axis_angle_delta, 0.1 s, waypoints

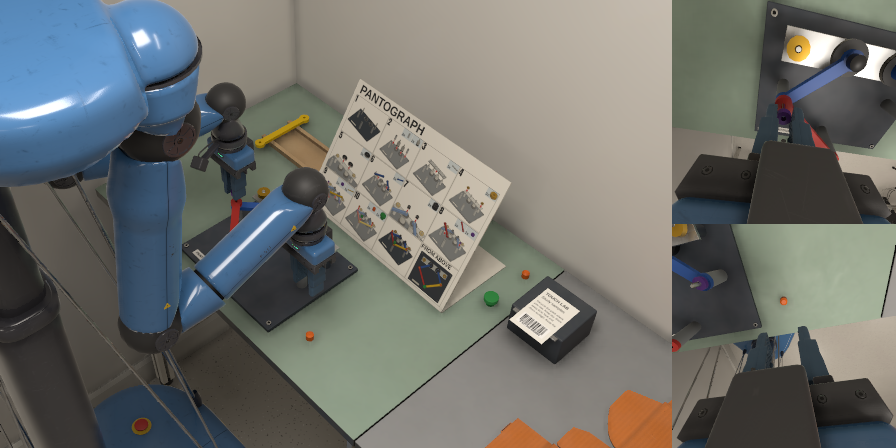R 318 -223 950, 0 0 -100, -1 -100 0, 34. L 393 92 908, 0 0 -100, 0 -100 0, 17. Base. Camera -340 -1011 2146, 47 51 -72, 74 -67 0

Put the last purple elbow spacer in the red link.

right position: 0.1 0.1 0.0; rotation: 0.14 -0.17 0.98 0.6
left position: 0.0 0.0 -1.5; rotation: 0.19 -0.47 0.86 0.7; gripper: 0.0
base: -0.1 0.0 0.0
